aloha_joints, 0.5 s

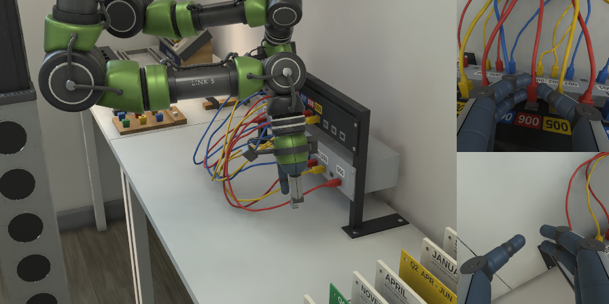R joints 13 -19 110 -23 -88 -84, 355 -287 947, 18 25 -95, 25 92 29, 19, tips 0 -18 146, 12 17 146, -12 17 147. L joints -32 11 88 -30 -110 -67, 482 12 1003, 5 -17 -98, 5 99 -16, 7, tips 0 12 144, 12 -10 146, -12 -13 147. Torso joints 834. Base. Camera -114 -1194 1527, 32 84 -43, 93 -37 -3
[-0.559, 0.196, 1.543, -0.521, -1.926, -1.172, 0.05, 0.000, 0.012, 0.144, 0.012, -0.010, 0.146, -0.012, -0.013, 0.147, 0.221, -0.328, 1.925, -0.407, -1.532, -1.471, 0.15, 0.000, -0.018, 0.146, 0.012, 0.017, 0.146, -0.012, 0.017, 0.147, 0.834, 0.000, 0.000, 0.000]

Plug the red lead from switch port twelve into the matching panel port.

[-0.530, 0.254, 1.462, -0.522, -1.892, -1.186, 0.00, 0.000, -0.004, 0.136, 0.012, 0.003, 0.140, -0.012, 0.003, 0.141, 0.219, -0.322, 1.919, -0.408, -1.535, -1.470, 0.15, 0.000, -0.019, 0.146, 0.012, 0.018, 0.146, -0.012, 0.017, 0.146, 0.834, 0.000, 0.000, 0.000]
